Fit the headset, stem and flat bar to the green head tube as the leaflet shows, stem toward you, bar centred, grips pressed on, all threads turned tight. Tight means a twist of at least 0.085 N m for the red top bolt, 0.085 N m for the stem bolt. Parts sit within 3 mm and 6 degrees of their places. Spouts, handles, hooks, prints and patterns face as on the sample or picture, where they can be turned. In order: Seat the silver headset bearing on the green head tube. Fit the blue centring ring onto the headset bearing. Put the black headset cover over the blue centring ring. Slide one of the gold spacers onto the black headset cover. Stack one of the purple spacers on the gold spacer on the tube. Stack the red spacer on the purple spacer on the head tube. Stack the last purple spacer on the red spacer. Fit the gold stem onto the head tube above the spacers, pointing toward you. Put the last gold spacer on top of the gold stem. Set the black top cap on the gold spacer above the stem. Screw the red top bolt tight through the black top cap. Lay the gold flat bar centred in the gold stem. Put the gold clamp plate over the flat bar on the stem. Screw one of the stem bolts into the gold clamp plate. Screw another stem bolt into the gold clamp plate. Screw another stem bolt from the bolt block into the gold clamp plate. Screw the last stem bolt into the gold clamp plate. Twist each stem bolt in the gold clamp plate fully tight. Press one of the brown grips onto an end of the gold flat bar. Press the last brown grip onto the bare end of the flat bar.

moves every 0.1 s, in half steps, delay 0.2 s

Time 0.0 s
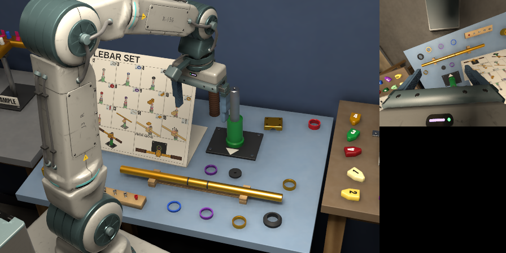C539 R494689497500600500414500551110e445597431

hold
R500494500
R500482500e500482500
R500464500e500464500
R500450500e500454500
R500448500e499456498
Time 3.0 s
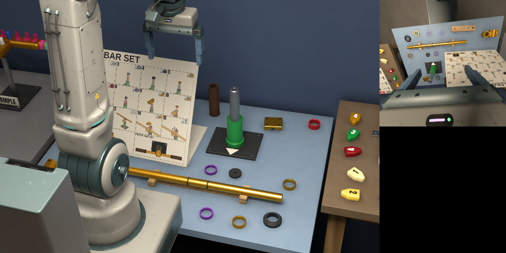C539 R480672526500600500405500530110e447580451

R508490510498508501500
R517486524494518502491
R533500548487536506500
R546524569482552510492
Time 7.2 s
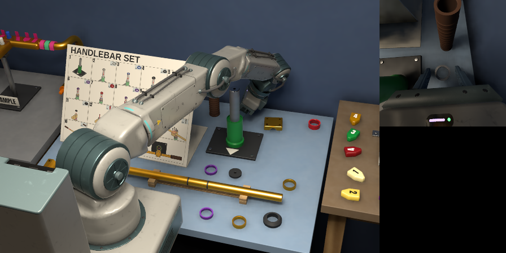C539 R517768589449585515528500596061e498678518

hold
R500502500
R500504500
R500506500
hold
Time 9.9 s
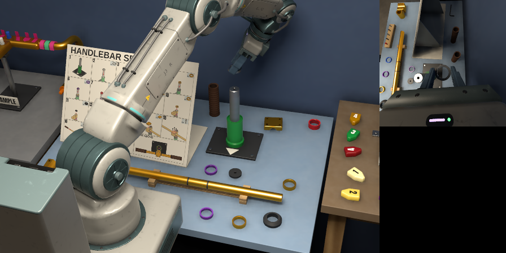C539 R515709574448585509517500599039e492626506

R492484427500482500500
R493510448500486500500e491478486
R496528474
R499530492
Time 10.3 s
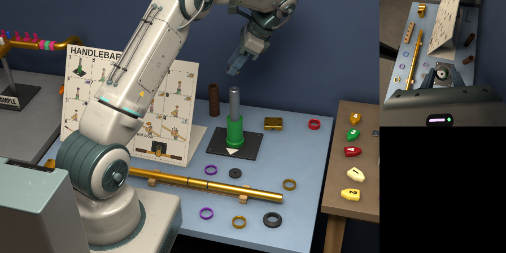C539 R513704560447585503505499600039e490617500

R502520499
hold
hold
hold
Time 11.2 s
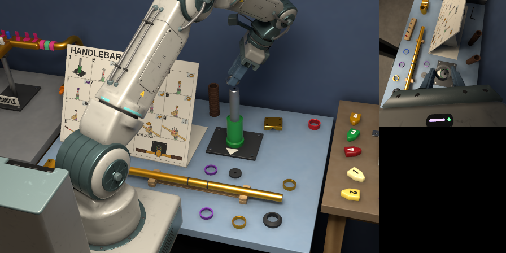C539 R513711559447585502503500600039e491619501

R501518502
R500508500
hold
hold
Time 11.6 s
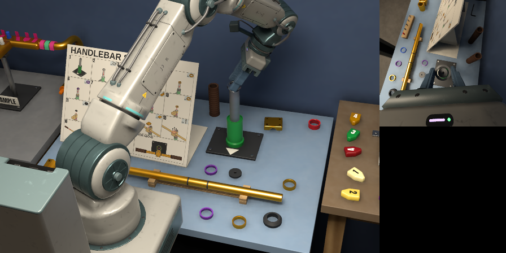C539 R514716560447585502503500600039e492622503

R500516500
R500534500
R500554500
R500564500
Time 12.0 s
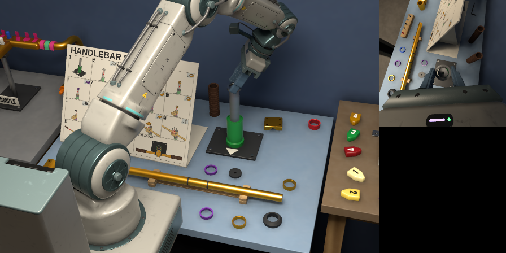C539 R514718559447585502503500600039e492622503

R500570500
R500568500
R500560500
R500548500
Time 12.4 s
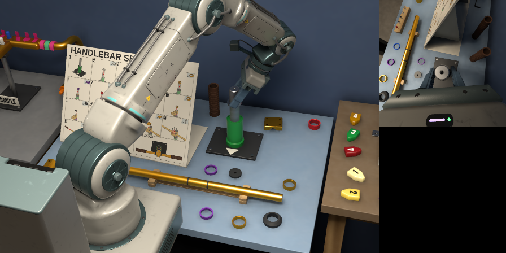C539 R514733560447585502503500600039e496631507

R500534500
R502522499
R502510499
hold
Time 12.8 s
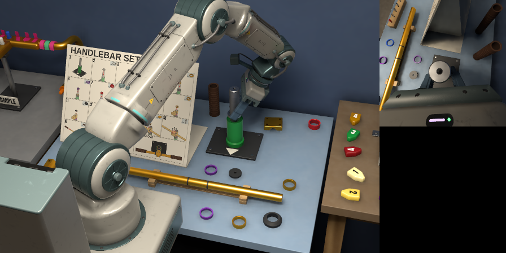C539 R514741560447585502503500600039e498636508

hold
R498502501
R500504500
R500504500
hold
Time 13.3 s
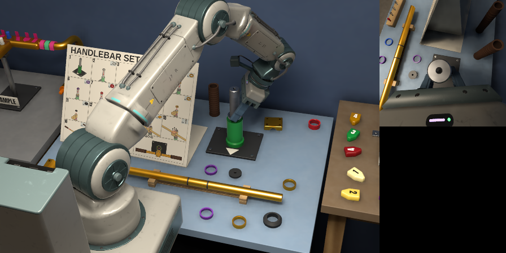C539 R514742560447585502503500600039e498636509

hold
R500502500
R500504500
hold
hold
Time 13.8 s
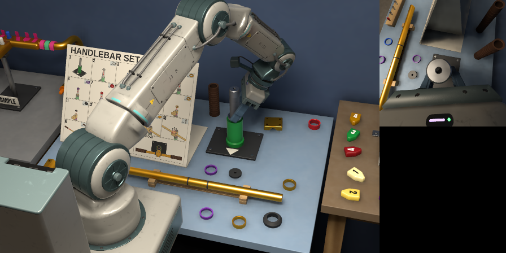C539 R514742560447585502503500600039e498637509

hold
R500502500
R500506500
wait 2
R500500500500500500520
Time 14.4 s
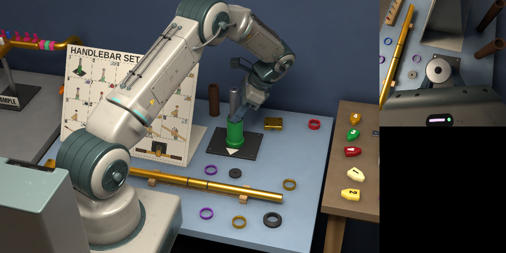C539 R514743560447585502503500600039e498637509

hold
hold
hold
hold
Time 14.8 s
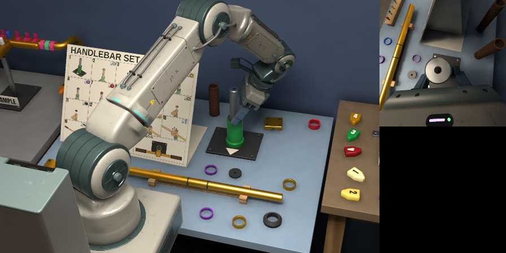C539 R514743560447585502503500600059e498637509

hold
R500482500
R499462498
R499434498
R497416499
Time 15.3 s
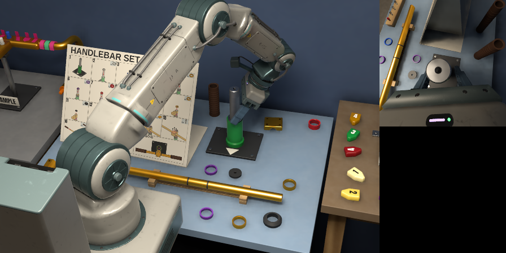C539 R514741560447585502503500600059e498637509

R501404502
R497406499
R491422486500494500500
R480442471498486501500
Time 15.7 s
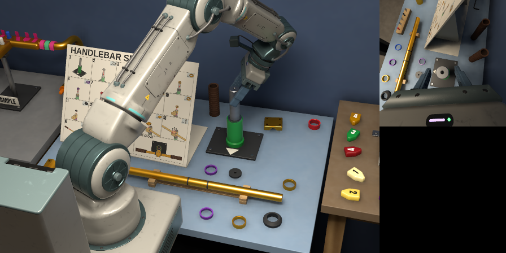C539 R514724560447585502503500600059e495627505

R460470444498472501500
R444494420500462500500
R432514405500454500500
R430528399498452501500
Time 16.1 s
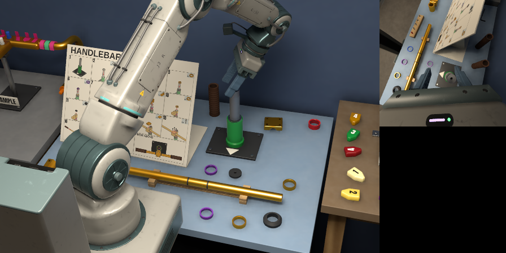C539 R507714549448585492485500599059e488614499

R433542402498452501500
R436552403498454501500
R438560409500456500500
R441566412500458500500
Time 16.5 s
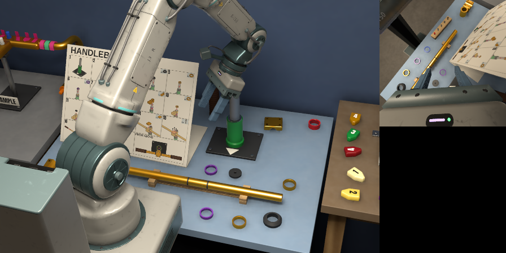C539 R494720531452585478457500590059e483608496

R445572417498460501500
R449578422498462501500
R453578429500466500500
R458576436500468500500
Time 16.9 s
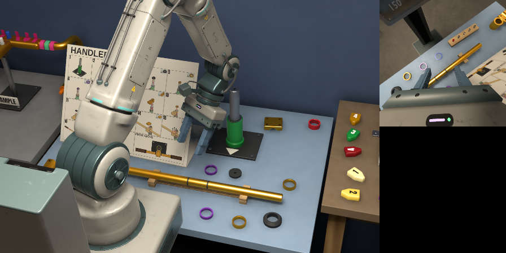C539 R481737511462585463430500571059e480608499

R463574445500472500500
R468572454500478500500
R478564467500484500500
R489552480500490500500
